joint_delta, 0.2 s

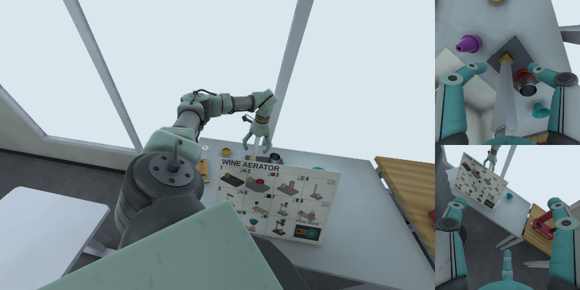R joints 10 63 32 125 -89 97 -139, 360 -296 438, 39 82 -42, 89 -46 -5, 142, tips 0 -82 147, 71 41 147, -71 41 147. L joints 60 63 -66 76 -133 101 26, 488 507 120, 0 0 -100, 69 73 0, 80, tips 0 48 147, 42 -24 147, -42 -24 147. Torso joints 448. Base. Head 63 44. Camera 60 72 688, 32 64 -70, 89 -45 0

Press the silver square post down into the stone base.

R504502493499500497502500 L487491500486502484501501t500500500i500500500m500500500 B500500500
